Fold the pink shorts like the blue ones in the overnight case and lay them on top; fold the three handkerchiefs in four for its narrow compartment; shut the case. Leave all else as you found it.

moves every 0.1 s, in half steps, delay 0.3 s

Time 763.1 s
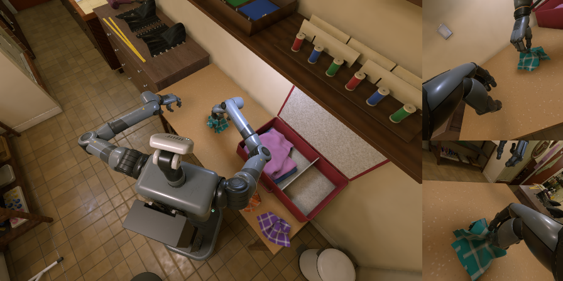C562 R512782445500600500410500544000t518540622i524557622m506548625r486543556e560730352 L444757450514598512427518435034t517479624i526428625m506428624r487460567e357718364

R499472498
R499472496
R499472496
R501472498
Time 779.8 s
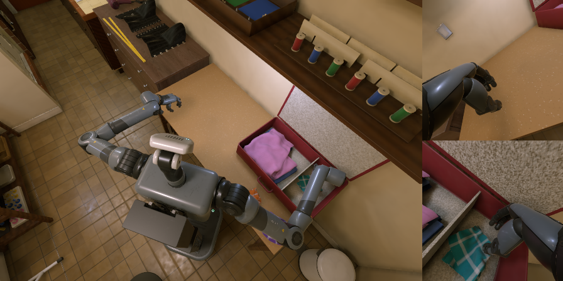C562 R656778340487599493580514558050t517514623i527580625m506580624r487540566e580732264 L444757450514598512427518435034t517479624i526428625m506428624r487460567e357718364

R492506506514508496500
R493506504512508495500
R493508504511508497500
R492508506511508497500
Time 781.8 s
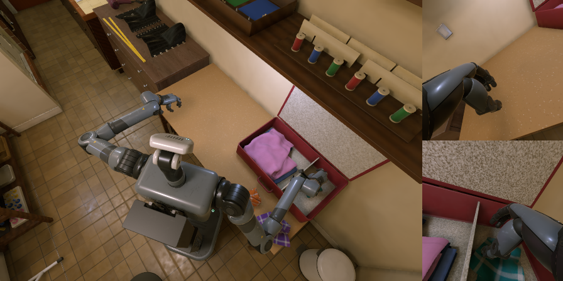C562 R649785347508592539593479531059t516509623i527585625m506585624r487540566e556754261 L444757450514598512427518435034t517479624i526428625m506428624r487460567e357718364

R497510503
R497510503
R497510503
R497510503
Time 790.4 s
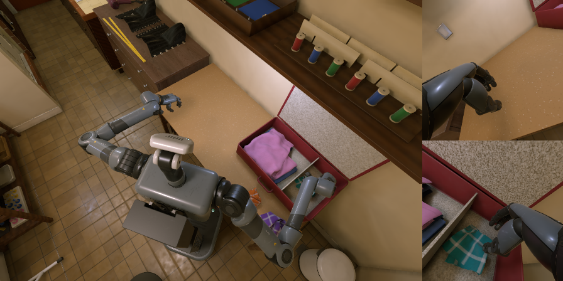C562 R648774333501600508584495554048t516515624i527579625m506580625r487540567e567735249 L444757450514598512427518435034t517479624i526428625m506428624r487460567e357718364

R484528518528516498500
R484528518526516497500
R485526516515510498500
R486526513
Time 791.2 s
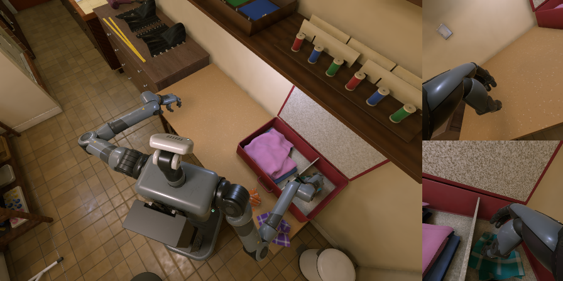C562 R642785342508592539593479531060t516508624i527585625m506585625r487540567e550753254 L444757450514598512427518435034t517479624i526428625m506428624r487460567e357718364

R494520507
R497516503
R498516499
R500514500
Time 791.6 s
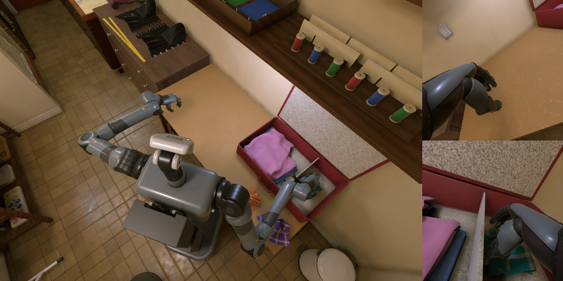C562 R639791344508592539593479531060t516508624i527585625m506585625r487540567e547756257 L444757450514598512427518435034t517479624i526428625m506428624r487460567e357718364

R500508500
hold
hold
hold
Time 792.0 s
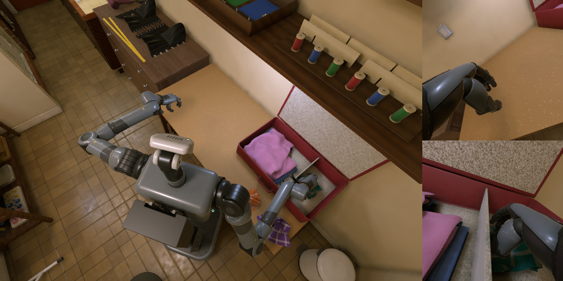C562 R639795345508592539593479531060t516508624i527585625m506585625r487540567e546757258 L444757450514598512427518435034t517479624i526428625m506428624r487460567e357718364

hold
R500502500
hold
R500502500
R500502500
R500504500
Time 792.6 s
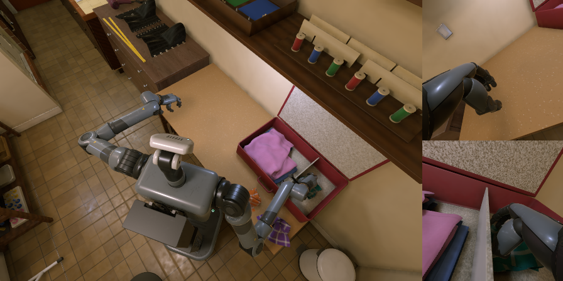C562 R639795345508592539593479531060t516508624i527585625m506585625r487540567e546757258 L444757450514598512427518435034t517479624i526428625m506428624r487460567e357718364

hold
R500502500
R500502500
R500504500
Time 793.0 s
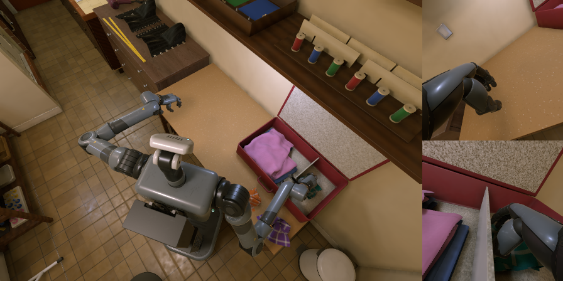C562 R639796345508592539593479531060t516508624i527585625m506585625r487540567e546757258 L444757450514598512427518435034t517479624i526428625m506428624r487460567e357718364

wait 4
R499504498
R497502495t501500500
R498502491t500499500
R497502489
R497502489
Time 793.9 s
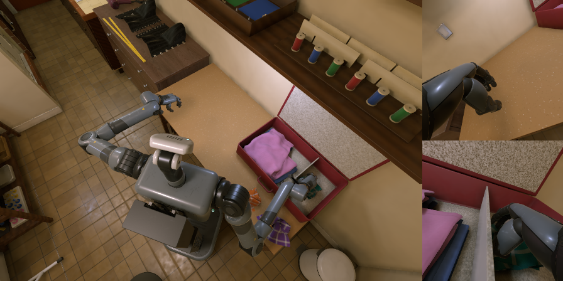C562 R639796345508592539593479531059t517509624i527585625m506585625r487540567e546757258 L444757450514598512427518435034t517479624i526428625m506428624r487460567e357718364

R496502491
R496502491
R496502491t498498500
R496502491
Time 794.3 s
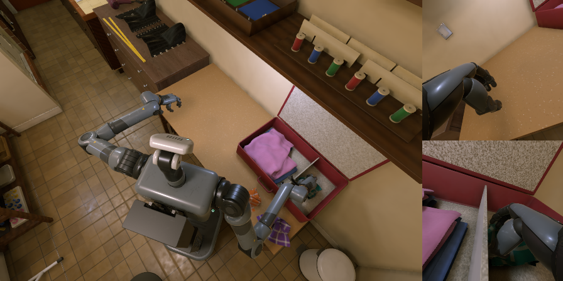C562 R638796342508592539593479531059t518509624i527585625m506585625r487540567e545757256 L444757450514598512427518435034t517479624i526428625m506428624r487460567e357718364

R496504491
R496504491t498498500
R496502491t498497500
R496502491
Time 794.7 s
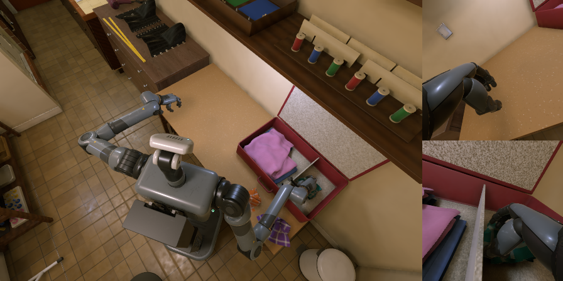C562 R637796340508592539593479531059t517509624i527585625m506585625r487540567e544756255 L444757450514598512427518435034t517479624i526428625m506428624r487460567e357718364

R496504491
R498504493
R499502496t498497500
hold
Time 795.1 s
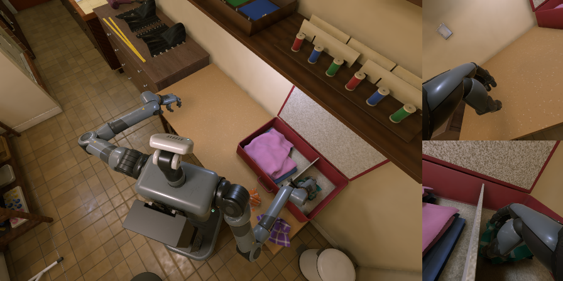C562 R637796338508592539593479531059t517509624i527585625m506585625r487540567e543755253 L444757450514598512427518435034t517479624i526428625m506428624r487460567e357718364

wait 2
R500498500t500504500i499495500m500494500
R501492498t500510500i499489500m500488500
R501488498t500511500i499488500
R500488500t500510500i500495500
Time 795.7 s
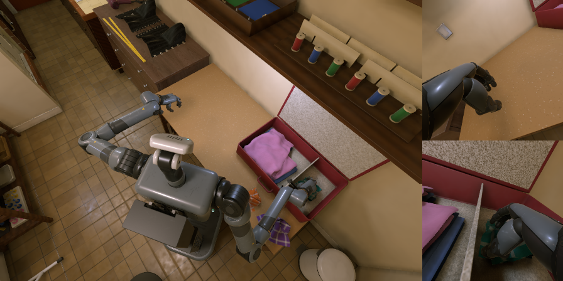C562 R636796338508592539593479531060t517508624i527585625m506585625r487540567e542755252 L444757450514598512427518435034t517479624i526428625m506428624r487460567e357718364

R500488500t500503500i500497500
R503484497t500503500
R509474492491494502500t501509498i499493499m500493498r500500499
R512462487483488501500t500502500i500499500m500499500r500500499
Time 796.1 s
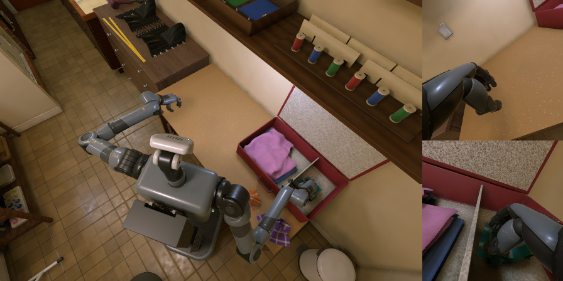C562 R636794337508592539593479531038t517519624i526573625m506573625r487540567e542754252 L444757450514598512427518435034t517479624i526428625m506428624r487460567e357718364

R515458486479486502500t500499500m500501500r500499500
R515458486479486502500r500500501
R515456486479486502500
R513458485479486502500
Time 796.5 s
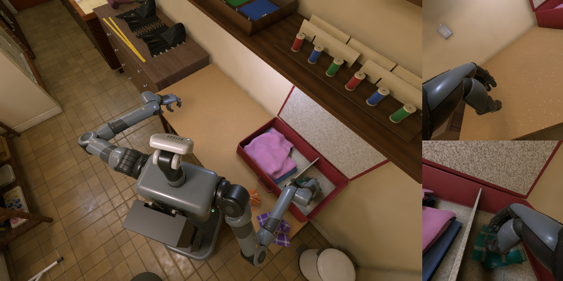C562 R638788336506594534591481536028t517525623i526569624m506569624r487540566e548750248 L444757450514598512427518435034t517479624i526428625m506428624r487460567e357718364

R515456486479486500500
R515458486479488500500
R515458486479488502500
R513460485479486502500
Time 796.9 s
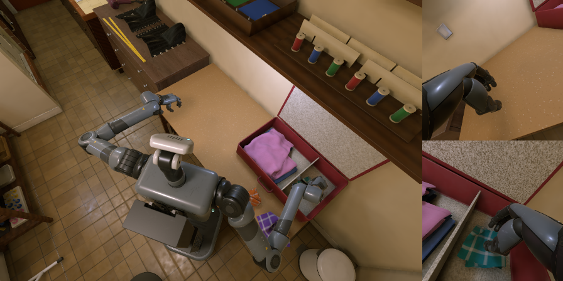C562 R641779332502598518587490548034t517522624i526572625m506572625r487540567e559738244 L444757450514598512427518435034t517479624i526428625m506428624r487460567e357718364

R507476492
R502490499496498501500
hold
hold
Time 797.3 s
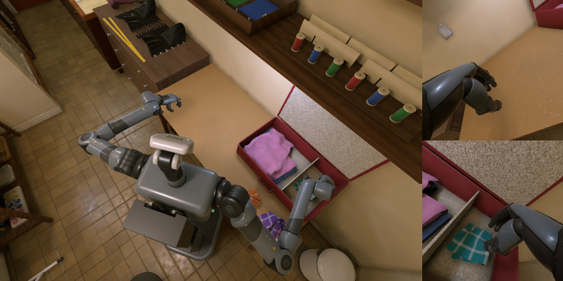C562 R644770328500600502582499558034t517521624i526572625m506572625r487540567e567728243 L444757450514598512427518435034t517479624i526428625m506428624r487460567e357718364

R488478505500496500500 L502498492
R476456510500494500500 L503496484
R472446511500492500500e503478490 L501496482
R472446511500492500500 L501496484
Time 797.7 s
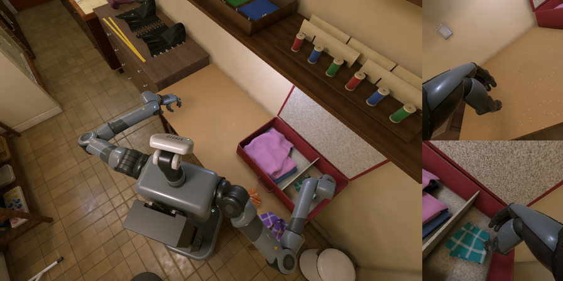C562 R644769328500600500581500558034t517521624i526572625m506572625r487540567e568727244 L444757450514598512427518435034t517479624i526428625m506428624r487460567e357718364

R473446513500492500500 L503496484
R470452516500492500500 L503496482
R453470532500490500500 L508496479498496501500
R436490548500486500500 L511498476497492503500
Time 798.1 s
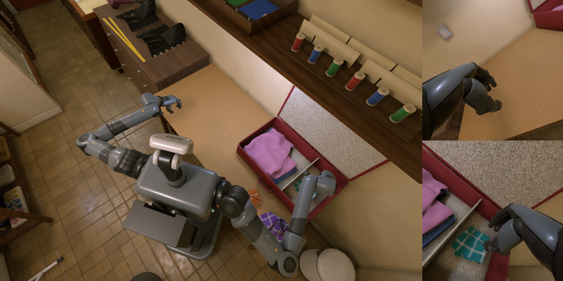C562 R639758330500600500578500563034t517521624i526572625m506572625r487540567e568723242 L445757447514598512427518435034t517479624i526428625m506428624r487460567e355717362

R427498558500486500500 L514498475497492503500
R426500560499486502500e516492511 L514498475495492503500
R427500558499486502500e519488514 L514498473495490503500
R427500558500486500500e522490517 L516496473497490503500
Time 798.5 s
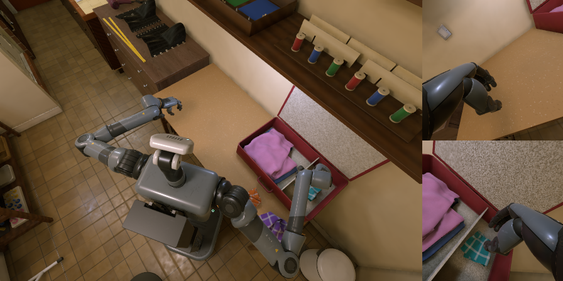C562 R629751337501600500572499569034t517521624i526572625m506572625r487540567e569722242 L446756442512599511429517432034t517479624i526428625m506428624r487460567e355717361

R427500558500486500500 L514498475497492503500
R427500558500486500500 L514498475495492503500
R427498558502486501500 L514498475495492503500
R424500559501484502500 L514498475496492505500
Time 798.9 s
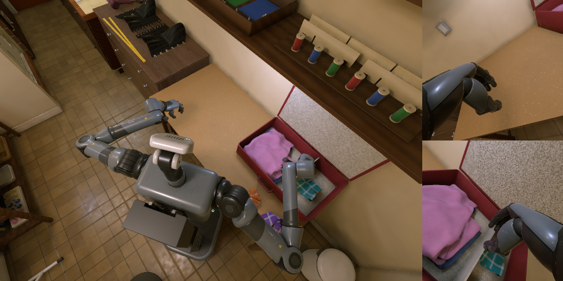C562 R612751350500600500565500576034t517521624i526572625m506572625r487540567e573720245 L449755436509599509433513427034t517479624i526428625m506428624r487460567e355718360

R427500558499486502500 L514498475496492505500
R429500556500486500500e539470545 L514496475497490503500
R427498558502486501500 L514498475495490503500
R424498559502486501500 L514498475495492503500
